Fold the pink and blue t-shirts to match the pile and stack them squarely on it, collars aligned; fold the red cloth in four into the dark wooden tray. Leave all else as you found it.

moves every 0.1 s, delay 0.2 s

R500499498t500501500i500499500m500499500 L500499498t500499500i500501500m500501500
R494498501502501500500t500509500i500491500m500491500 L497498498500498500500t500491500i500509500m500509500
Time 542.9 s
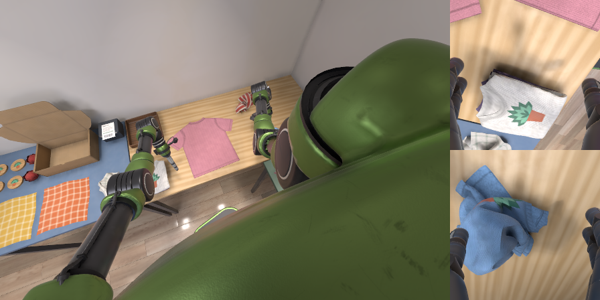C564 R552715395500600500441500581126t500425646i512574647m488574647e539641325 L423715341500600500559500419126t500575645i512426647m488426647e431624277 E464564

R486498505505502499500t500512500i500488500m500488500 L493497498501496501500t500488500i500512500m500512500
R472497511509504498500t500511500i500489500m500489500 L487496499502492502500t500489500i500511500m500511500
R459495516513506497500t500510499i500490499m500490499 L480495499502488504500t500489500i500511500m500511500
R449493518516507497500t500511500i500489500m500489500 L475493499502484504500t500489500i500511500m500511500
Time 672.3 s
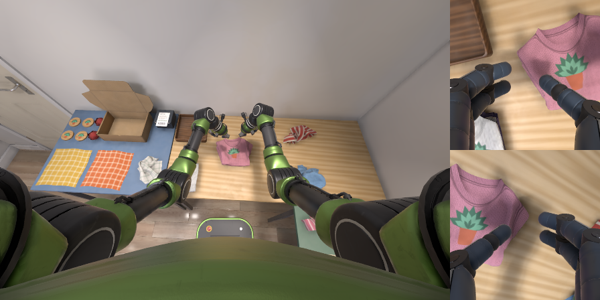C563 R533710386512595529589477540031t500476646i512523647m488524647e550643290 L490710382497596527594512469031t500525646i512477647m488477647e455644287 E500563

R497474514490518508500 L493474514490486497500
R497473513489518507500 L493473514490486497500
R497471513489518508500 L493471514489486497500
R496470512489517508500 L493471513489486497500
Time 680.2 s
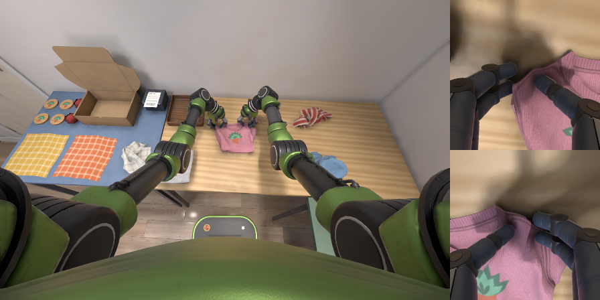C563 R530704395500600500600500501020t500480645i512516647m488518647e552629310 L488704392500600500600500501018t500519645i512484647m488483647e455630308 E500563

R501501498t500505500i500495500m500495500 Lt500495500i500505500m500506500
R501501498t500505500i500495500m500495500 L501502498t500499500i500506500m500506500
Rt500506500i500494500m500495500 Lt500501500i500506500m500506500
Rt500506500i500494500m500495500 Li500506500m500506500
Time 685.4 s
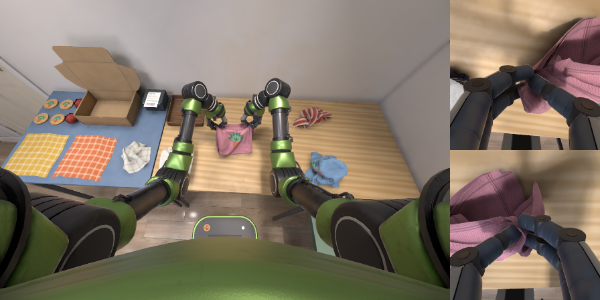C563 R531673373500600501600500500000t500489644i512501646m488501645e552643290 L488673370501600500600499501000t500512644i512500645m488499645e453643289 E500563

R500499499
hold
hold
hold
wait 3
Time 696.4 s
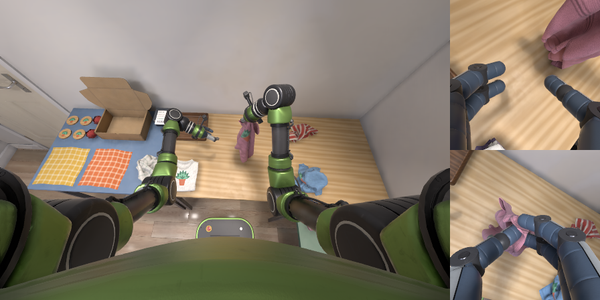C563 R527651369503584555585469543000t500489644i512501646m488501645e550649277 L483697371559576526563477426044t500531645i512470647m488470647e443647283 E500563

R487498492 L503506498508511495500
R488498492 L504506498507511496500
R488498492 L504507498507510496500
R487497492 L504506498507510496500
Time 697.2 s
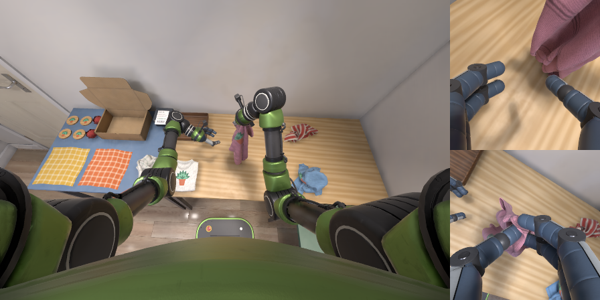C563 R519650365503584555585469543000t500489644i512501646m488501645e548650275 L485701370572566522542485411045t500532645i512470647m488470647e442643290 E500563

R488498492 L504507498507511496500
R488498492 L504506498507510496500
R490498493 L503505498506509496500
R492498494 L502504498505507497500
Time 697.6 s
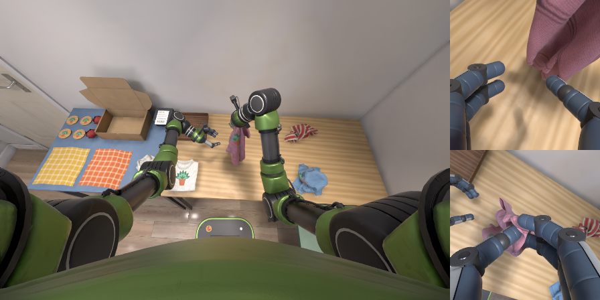C563 R515649363503584555585469543000t500489644i512501646m488501645e547650274 L487704370577561518530490405045t500532645i512470647m488470647e442640295 E500563

R495499496
L501500498
hold
hold
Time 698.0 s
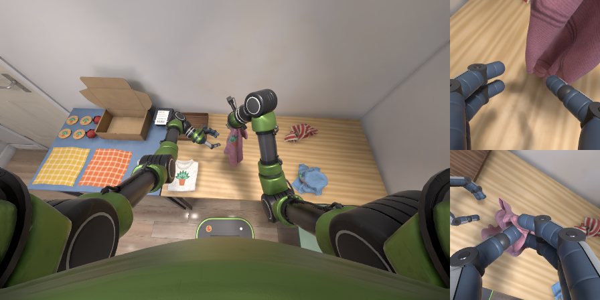C563 R512649361503584555585469543000t500489644i512501646m488501645e546650273 L487705370580557516523494403045t500532645i512470647m488470647e442637300 E500563

hold
hold
hold
hold
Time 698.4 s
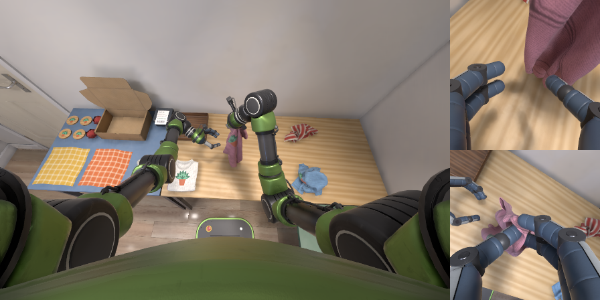C563 R512649361503584555585469543000t500489644i512501646m488501645e546650273 L487705370580557516523495403045t500532645i512470647m488470647e442637300 E500563

hold
hold
hold
hold
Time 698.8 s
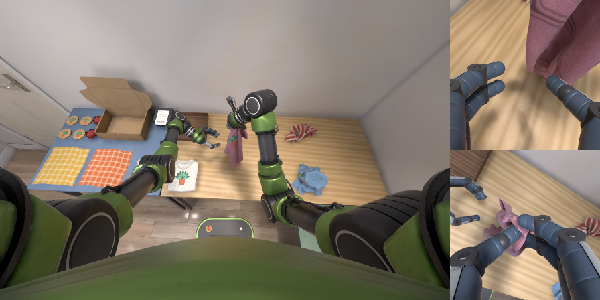C563 R512649361503584555585469543000t500489644i512501646m488501645e546650273 L487705370580557516523494403045t500532645i512470647m488470647e442637300 E500563

hold
hold
hold
hold
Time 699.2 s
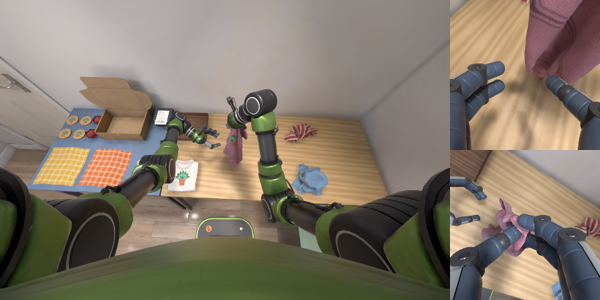C563 R512649361503584555585469543000t500489644i512501646m488501645e546650273 L487705370580557516523494403045t500532645i512470647m488470647e442637300 E500563

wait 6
R499499498 L501501498t500499500i500501500m500501500
R497498497 L503503498t500495499i500504499m500504499
R495497496 L505505497t500498500i500502500m500502500
R493496495 L506506497t500495499i500505499m500505499
R492496495 L506507496t500501500i500499500m500499500
R491496495 L507508496i500499500m500499500
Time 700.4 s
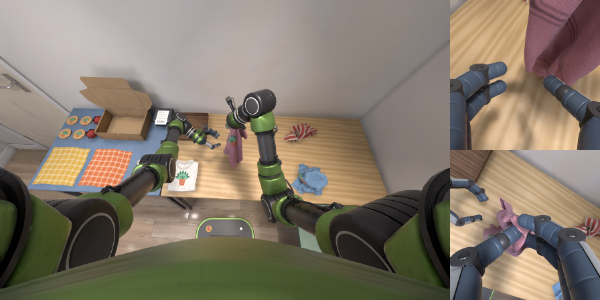C563 R511649361503584555585469543000t500489644i512501646m488501645e546650273 L488706370580557515523494403040t500529645i512472646m488472646e442637300 E500563

R491496495 L507509496t500502501
R491496495 L507508496
R491496495 L507508496501500501500
R492497495 L507508496
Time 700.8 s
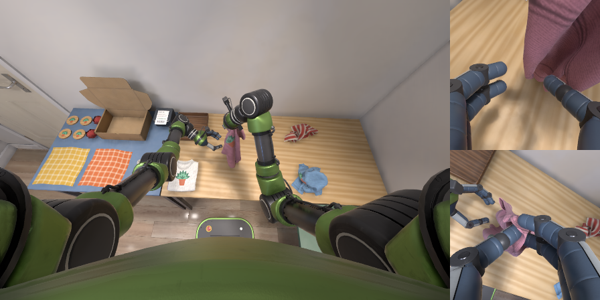C563 R508648359503584555585469543000t500489644i512501646m488501645e544650273 L490709369580557516523494403041t500530645i512472646m488472646e443636301 E500563

R492497495 L508508496
R492497495 L507508496
R492496495 L506506496
R494497496 L505505497
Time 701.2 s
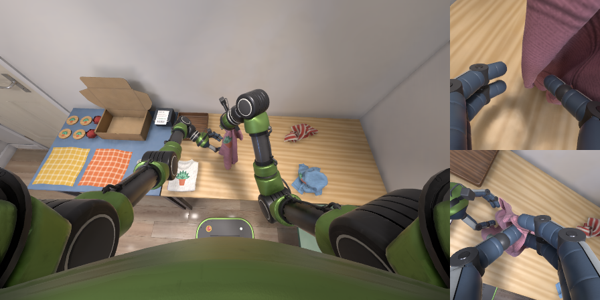C563 R505647358503584555585469543000t500489644i512501646m488501645e543650273 L493712368580558516523495403041t500530646i512472646m488472646e444635302 E500563

hold
hold
hold
hold
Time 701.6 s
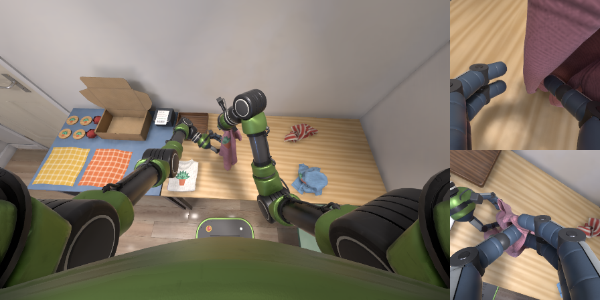C563 R504646357503584555585469543000t500489644i512501646m488501645e543650273 L494714368580558516523495403041t500530646i512472646m488472646e445634304 E500563

hold
hold
L500498498
hold
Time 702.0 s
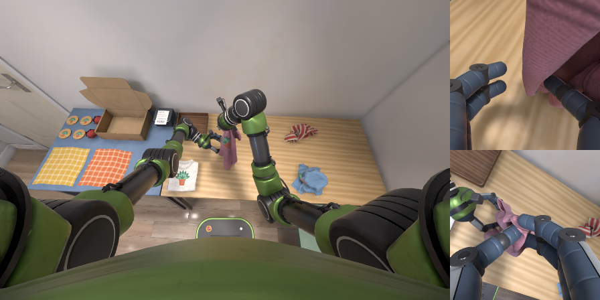C563 R503646357503584555585469543000t500489644i512501646m488501645e543650273 L494714368580558516523495403041t500530646i512472646m488472646e445634304 E500563

L500498497
hold
hold
hold
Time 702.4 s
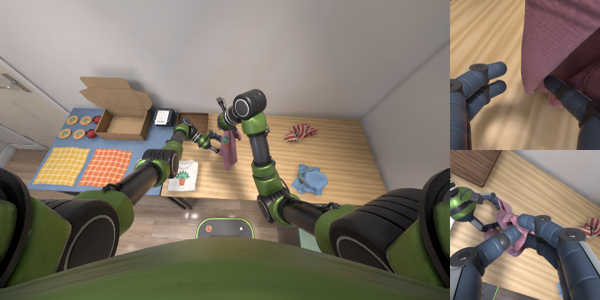C563 R503646357503584555585469543000t500489644i512501646m488501645e543650273 L494714368580558516523495403041t500530646i512472646m488472646e445634304 E500563

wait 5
Lt500495500i500504500m500504500
hold
Lt500495500i500504500m500504500
Lt500495500i500504500m500504500
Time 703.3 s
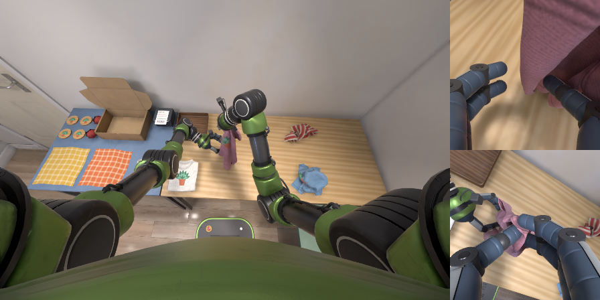C563 R503646357503584555585469543000t500489644i512501646m488501645e543650273 L494714367580558516523495403037t500528646i512473646m488473646e445635303 E500563

Lt500495500i500504500m500504500
Lt500495500i500504500m500504500
Lt500495500i500504500m500504500
Lt500495500i500504500m500504500
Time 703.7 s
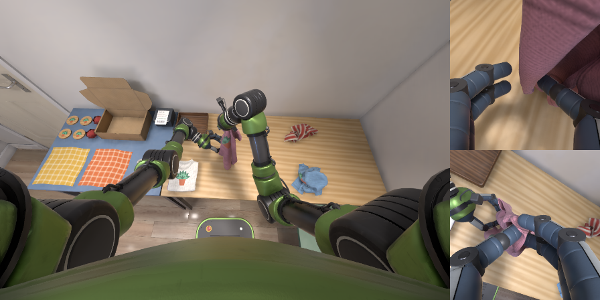C563 R503646357503584555585469543000t500489644i512501646m488501645e543650273 L494714367580558516523495403027t500522646i512478646m488478646e445635303 E500563

Lt500495500i500504500m500504500
Lt500495500i500504500m500504500
Lt500495500i500504500m500504500
Lt500495500i500504500m500504500
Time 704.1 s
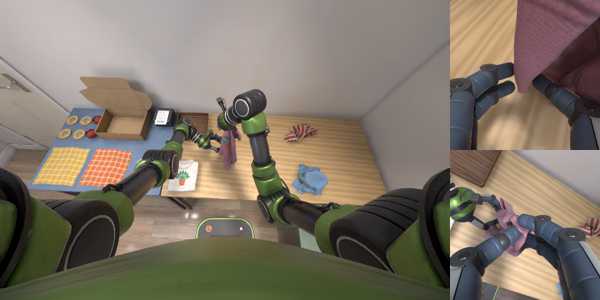C563 R503646357503584555585469543000t500489644i512501646m488501645e543650273 L494714367580558516523495403016t500516646i512482646m488482646e445635303 E500563

Lt500495500i500504500m500504500
Lt500495500i500504500m500504500
Lt500495500i500504500m500504500
Lt500494500i500504500m500504500
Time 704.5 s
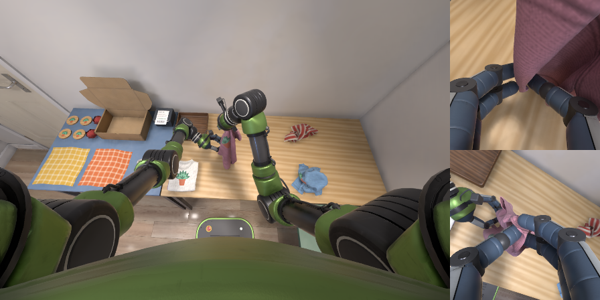C563 R503646357503584555585469543000t500489644i512501646m488501645e543650273 L494714367580558516523495403006t500510646i512487646m488487646e445635303 E500563

Lt500494500i500504500m500504500
Lt500494499i500505500m500505500
Lt500495499i500506500m500505500
Lt500497498i500507499m500506499
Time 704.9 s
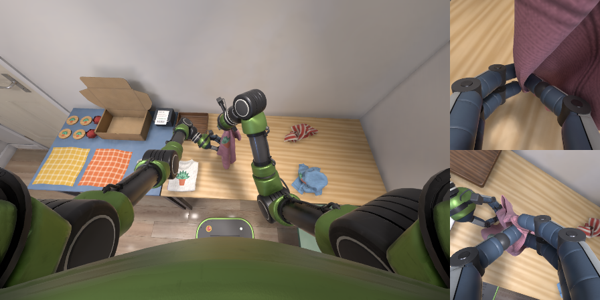C563 R503646357503584555585469543000t500489644i512501646m488501645e543650273 L494714367580558516523495403000t500506647i512489647m488489647e445635303 E500563

Li500508499m500507499
Lt500497498i500504498m500508499
hold
Lt500495498i500505498m500503498
Lt500484492i500514495m500511494
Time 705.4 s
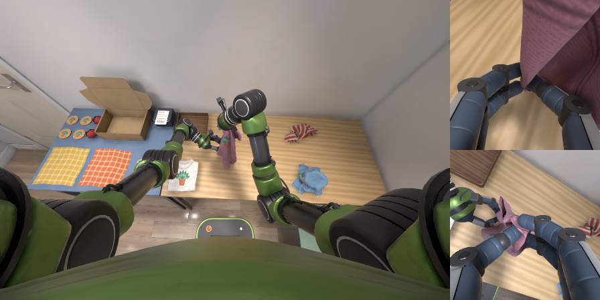C563 R503646357503584555585469543000t500489644i512501646m488501645e543650273 L494714367580558516523495403000t500508647i512492648m488492648e445635303 E500563

Lt500474484i500521490m500519489
Lt500468479i500526486m500525486
hold
hold
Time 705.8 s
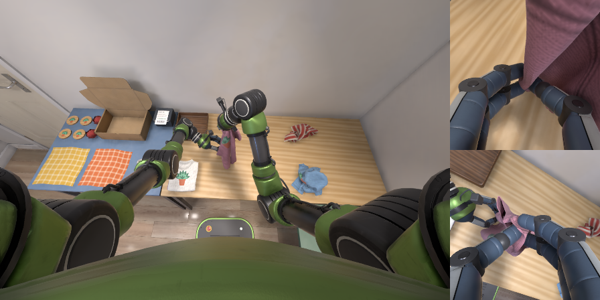C563 R503646357503584555585469543000t500489644i512501646m488501645e543650273 L494714367580558516523495403000t500506646i512494647m488495647e445635303 E500563

Lm500523487
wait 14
R502499500500500501500 L497497499502500501500
R505498501500501502500 L494493498504499502500
R508498504500503503500 L488489498507498504500
R512498505500504504500 L484485497509497505500
R513498507501505504500 L482483497511496506500
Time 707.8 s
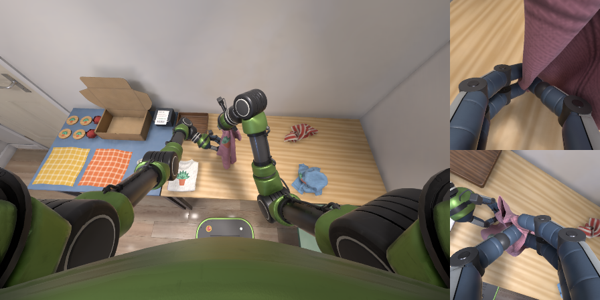C563 R504646358503584555585469543000t500489644i512501646m488501645e543650273 L493714367579558517523497403000t500506646i512494647m488495647e445636301 E500563

R514498507501505505500 L481482497511496506500
R515498508500505504500 L482481498512496506500
R515498508500505505500 L482481499512496506500
R515498509500505504500 L483481500512496506500
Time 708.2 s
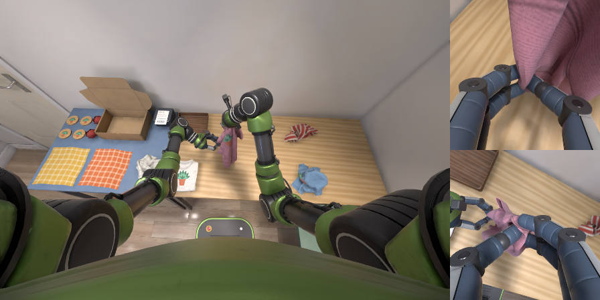C563 R507646360501584555588473539000t500489644i512501646m488501645e544650274 L488709367575561526526509404000t500506646i512494647m488495647e443645288 E500563

R514499508500505505500 L485480500512496506500
R515499508500505504500 L487480501512496507500
R515498508500505505500 L488479501512496507500
R515498508501506504500 L490479502511496507500
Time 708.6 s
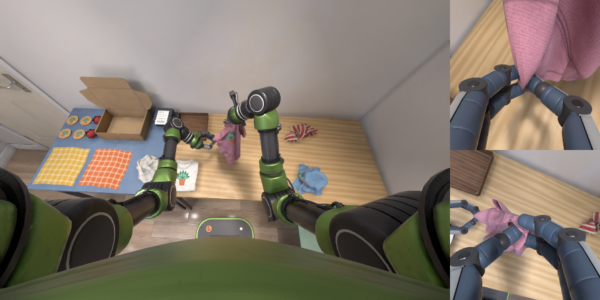C563 R512645363500584555591478534000t500489644i512501646m488501645e546650274 L482703368569562537529523407000t500506646i512494647m488495647e442649278 E500563

R515498508501506504500 L492479502510495506500
R515498508501505504500 L493478504508495506500
R515498509501505504500 L495478504506494506500
R515498509501505504500 L495477505504494506500
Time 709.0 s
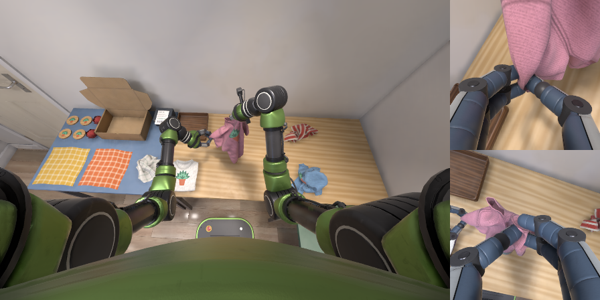C563 R517645366500584555594482528000t500489644i512501646m488501645e548650275 L478697369562562548531537412000t500506646i512494647m488495646e443651271 E500563

R515498509501505503500 L496478505503493506500
R515498509501505503500 L496476506503493505500
R515498509501505503500 L496476506503493505500
R515499509501505503500 L496475506503493505500
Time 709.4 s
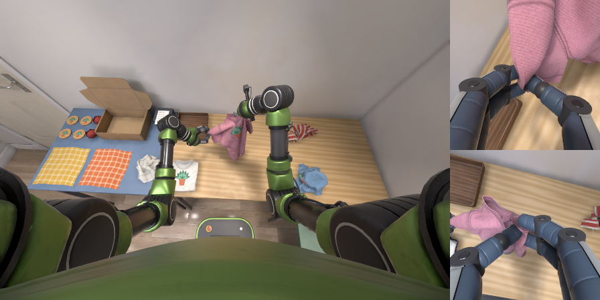C563 R521645369499583555596486523000t500489644i512501646m488501645e550650276 L476690371555563555534544417000t500506646i512494647m488495646e443652268 E500563

R515499509501505503500 L496475506503493505500
R515498510501504503500 L496474507503493506500
R516498510501504503500 L496474508503494506500
R516498510501505503500 L497473508503494506500
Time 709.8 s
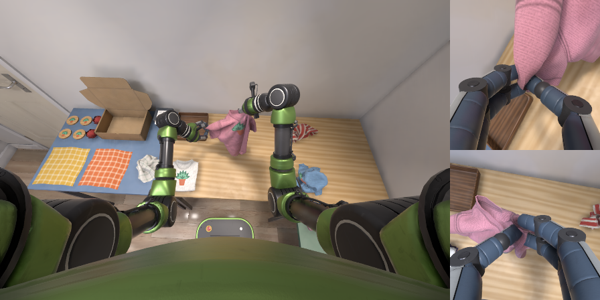C563 R526645373499583556598489517000t500489644i512501646m488501645e551649277 L474682373546564561538548421000t500506646i512494647m488495646e444652267 E500563

R516499509500505503500 L497473508503494506500
R515499509501505504500 L497472509503493505500
R515498509501505504500 L497472509503493505500
R516498510501505503500 L497472509503493505500
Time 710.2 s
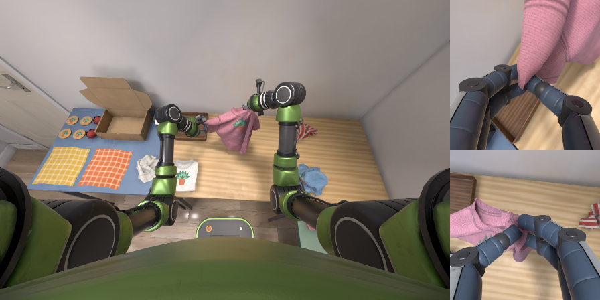C563 R531644376499582557599493512000t500489644i512501646m488501645e553649278 L473674376538565566540553425000t500506646i512494647m488495646e444652269 E500563

R515498510501505503500 L498472509503493506500
R514499509501504502500 L498475508503494505500
R511499507501503502500 L498480506502495504500
L499488503
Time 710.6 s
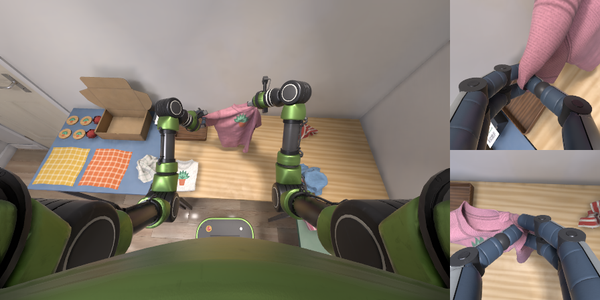C563 R536644380499582557600496507000t500489644i512501646m488501645e554649279 L472665380528565571542558430000t500506646i512494647m488495646e445651272 E500563

L499493501
hold
hold
hold
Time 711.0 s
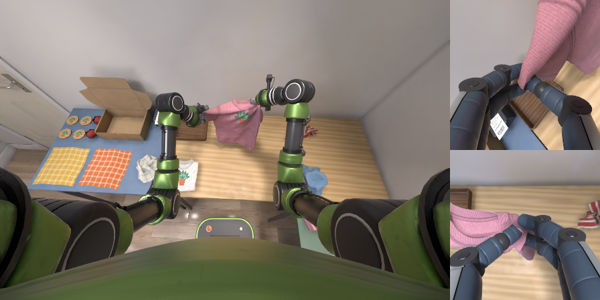C563 R539644382499582558600498504000t500489644i512501646m488501645e555648280 L471660381523564573543560433000t500506646i512494647m488495646e446650274 E500563

hold
hold
L500500499
hold
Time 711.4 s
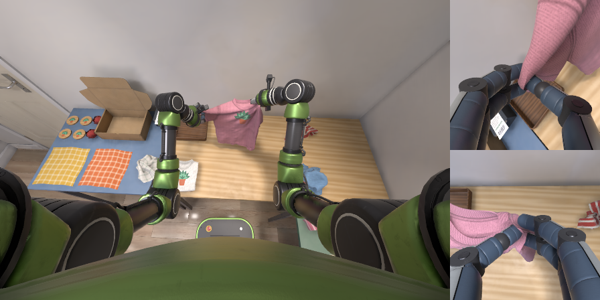C563 R539644382499581558600498504000t500489644i512501646m488501645e555648280 L471660381523564573543560433000t500506646i512494647m488495646e446650274 E500563

L500501499
hold
hold
hold
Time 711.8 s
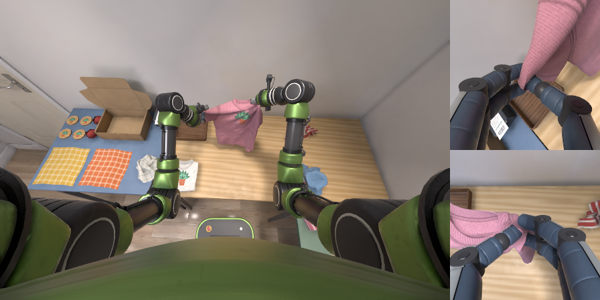C563 R539644382499581558600498504000t500489644i512501646m488501645e555648280 L471660382523564573543560433000t500506646i512494647m488495646e446650274 E500563

hold
hold
hold
hold
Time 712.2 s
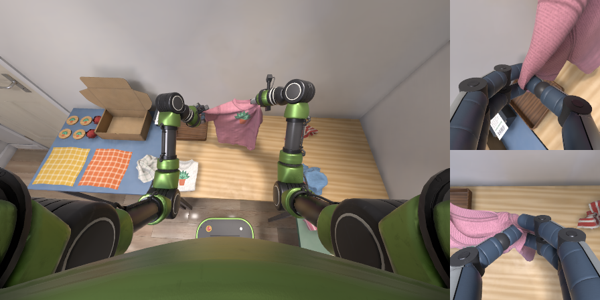C563 R539644382499581558600498504000t500489644i512501646m488501645e555648280 L471661382523564573543560433000t500506646i512494647m488495646e446650274 E500563

hold
hold
hold
hold
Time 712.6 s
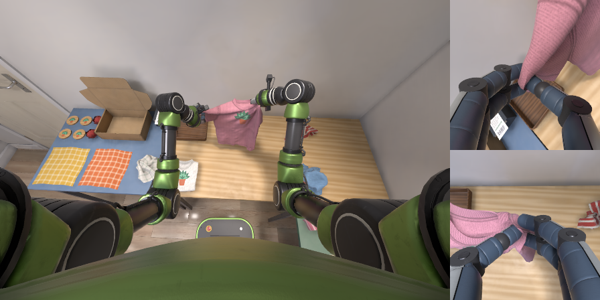C563 R539644382499581558600498504000t500489644i512501646m488501645e555648280 L471661382523564573543560433000t500506646i512494647m488495646e446650274 E500563

hold
hold
hold
R501499512 L501499511
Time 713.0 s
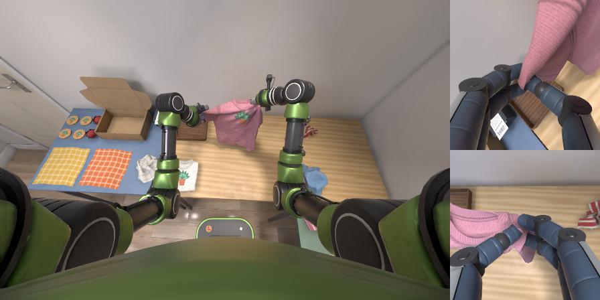C563 R539644382499581558600498504000t500489644i512501646m488501645e555648280 L471661382523564573543560433000t500506646i512494647m488495646e446650274 E500563

R503499527501500500500 L502499525
R505499546503500500500 L504499544501500500500
R506500559504500500500 L505500556
R507500562505500500500 L506500561502500500500
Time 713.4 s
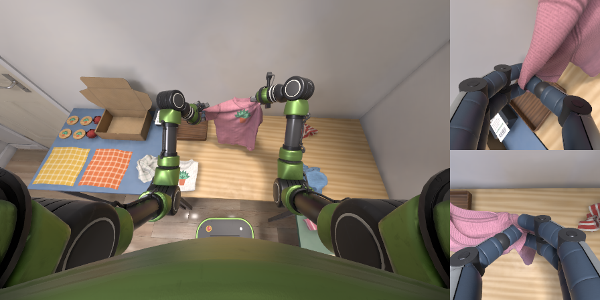C563 R539644387499581558600498504000t500489644i512501646m488501645e555647283 L472660386523564573543561433000t500506646i512494647m488495646e446649277 E500563

R507499559505501500500 L506499558
R506498550506501500500 L506499551502500500500
R505498542506500500500 L505498543502500500500
R504498534506500500500 L504499536502500500500
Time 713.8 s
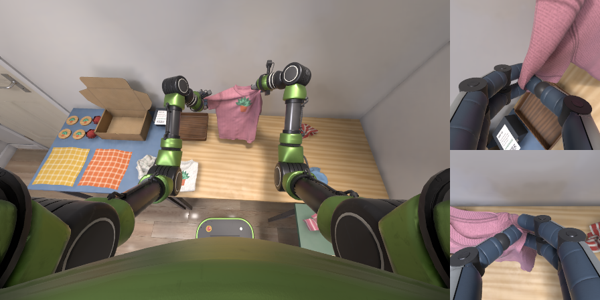C563 R541644406499579562600498504000t500489644i512501646m488501645e556641294 L473661405523564574543561434000t500506646i512494647m488495646e447642291 E500563

R504498528506500500500 L503499530502500500500
R503499521506500500500 L503500523502500500500
R503500515506500500500 L502501517502500501500
R502504506 L501506509
